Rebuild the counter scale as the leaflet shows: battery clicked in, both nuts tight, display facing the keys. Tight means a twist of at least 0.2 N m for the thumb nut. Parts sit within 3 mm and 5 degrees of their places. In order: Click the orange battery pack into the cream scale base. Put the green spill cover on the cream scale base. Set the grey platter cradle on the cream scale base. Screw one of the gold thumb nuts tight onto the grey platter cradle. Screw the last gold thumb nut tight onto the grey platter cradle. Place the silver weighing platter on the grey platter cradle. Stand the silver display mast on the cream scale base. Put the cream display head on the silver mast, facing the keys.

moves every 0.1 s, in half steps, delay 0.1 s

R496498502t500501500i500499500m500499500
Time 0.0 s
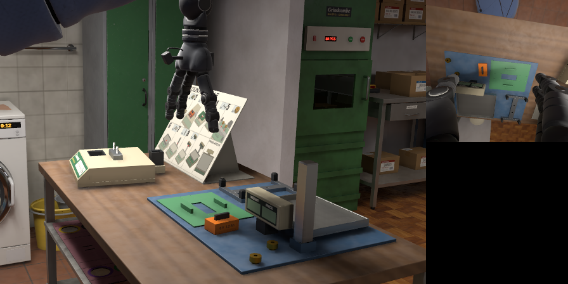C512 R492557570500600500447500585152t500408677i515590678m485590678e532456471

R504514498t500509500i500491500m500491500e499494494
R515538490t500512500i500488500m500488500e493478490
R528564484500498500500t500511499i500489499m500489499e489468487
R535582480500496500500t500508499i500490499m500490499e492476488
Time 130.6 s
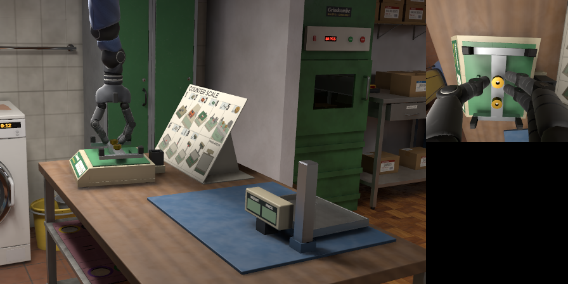C512 R424596687500600500594500535029t500474676i515525678m485525678e429422616

hold
R497498499500500500500
hold
Rt500501500i500498500m500498500
R496498500500504500500t500505500i500495500m500495500e512514496
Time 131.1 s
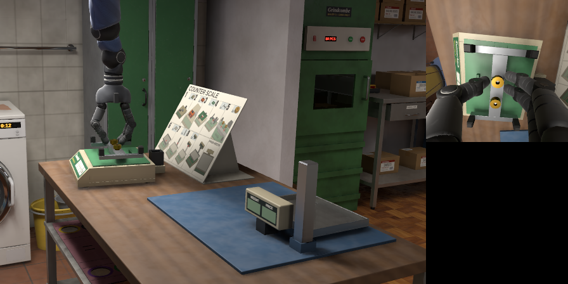C512 R424596687500600500593500536029t500474676i515525678m485525678e429422616

R496498500500510500500i500495500e522522491
R497498499500522500500t500505500i500494500m500495500e532528484
R496498497500534500500t500505500i500495500m500495500
R496498500500562500500t500504499i500497499m500497499e525526488
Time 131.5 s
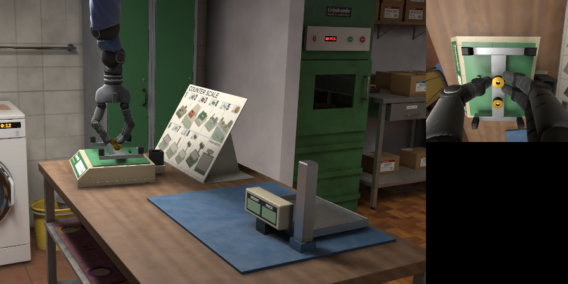C512 R424596687499600500597500525018t500479676i515519678m485520678e433425614

R497498504500592500500t500512495i500491496m500491496
R497498504499608498500t500518492i500486494m500487495
R499498503497612499500t500515493i500488495
R499498503498610501500t500515494i500487496
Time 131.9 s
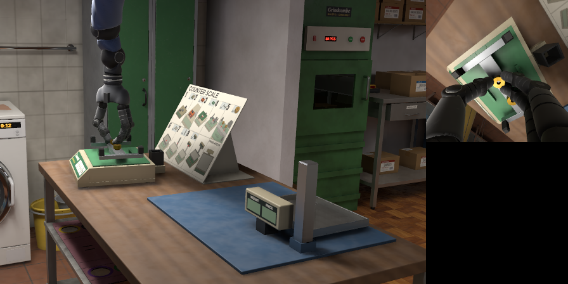C512 R424596687500600500586500450012t500483675i515517677m485517677e443434608

R501498502500608500500i500488496
R501498502499608498500t500514494e532552480
R501498502499608498500i500489496m500489496
R501498502499606498500t500513495i500490496m500490497
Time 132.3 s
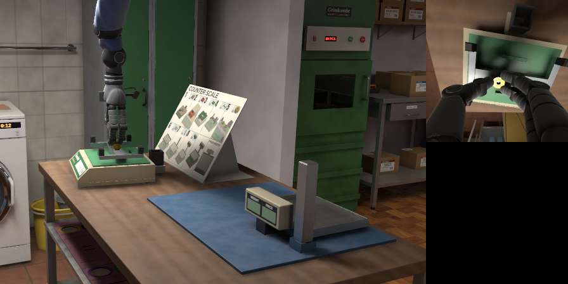C512 R424596688500600500533500406012t500482676i515516678m485517677e449442604

R500498500500606500500t500512495
R502498499500608500500i500491497m500491497e523550479
R501498497500608500500
R501498497499608498500t500511496
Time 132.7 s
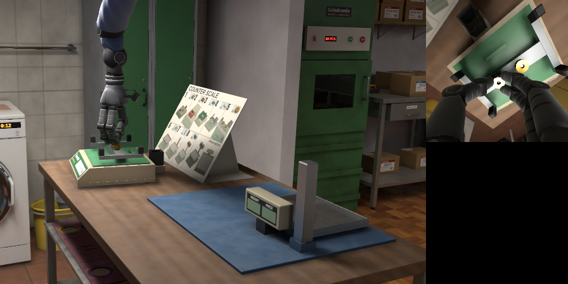C512 R425596687499600500447500415012t500482676i515516678m485517678e457456597

R499500498497604499500
R498500496498602501500m500491497
R498498496500602500500t500510496i500492497e513542485
R498500496499602498500m500492497
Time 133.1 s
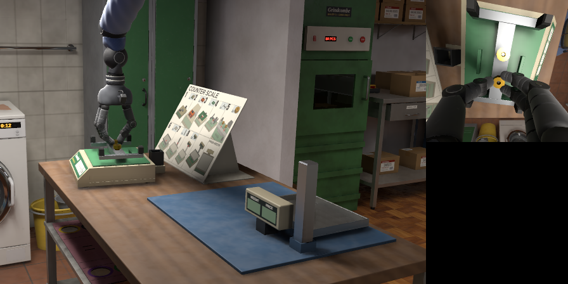C512 R426596687499600500403499476012t500482676i515516678m485518678e460466593

R496500496499602498500t500509496
R496500496499602498500
R496500496498602501500e504542491
R494500496498600501500t500510496m500491497
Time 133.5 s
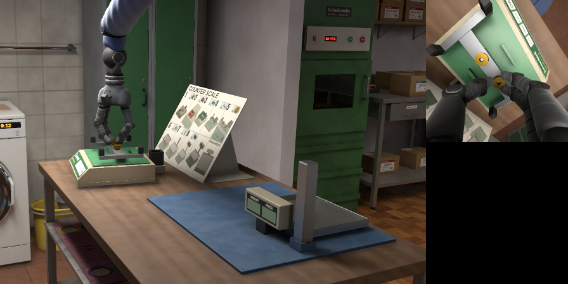C512 R425596686499600500413499550012t500482676i515516678m485518678e462475590

R494500496499598498500i500491497
R493500499499598498500t500511496
R493500499498596501500e498532496
R493500499498596501500
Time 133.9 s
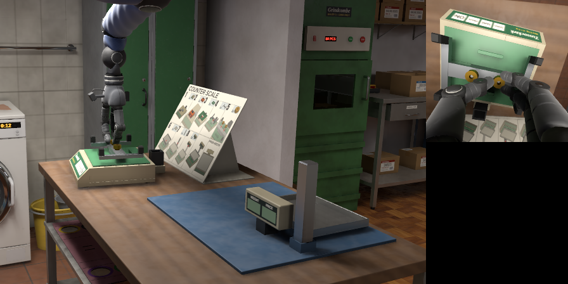C512 R425596686499600500468499595012t500483676i515516678m485518678e462483588

R493500499499598498500
R492500502499598498500
R492500502500598500500t500509497
R492500502498598501500e494528501
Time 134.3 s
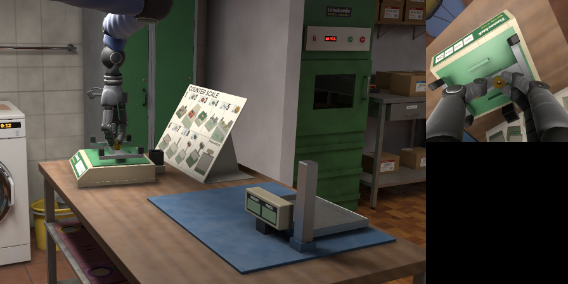C512 R424596686500600501539500592012t500483676i515517678m485518678e462490587

R493500504497598499500
R493500504499586498500t500508497i500492497m500492497
R494500501500550500500i500493497
Rt500508497
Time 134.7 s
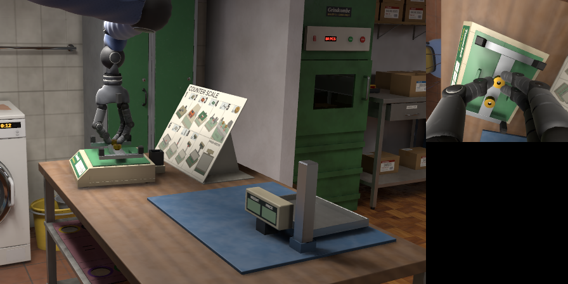C512 R424596686500600500583500555012t500482676i515517678m485518678e461494587

R496500500
hold
R496500500500496500500t500505498i500495498m500495498e498492505
R496500502500486500500t500501500i500499500m500499500e500472509
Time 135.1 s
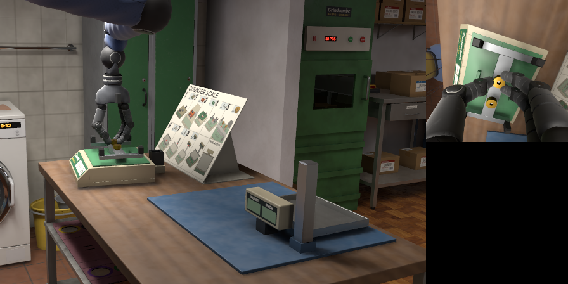C512 R424596686499600500583500555012t500482676i515517678m485518677e461494587

R498498501500466500500t500499500i500501500m500501500e503456510
R500498500500436500500t500498500i500502500m500503500
R500496500500412500500t500497500i500503500m500504500
R501494502500402500500t500495500i500505500m500506500e500462509
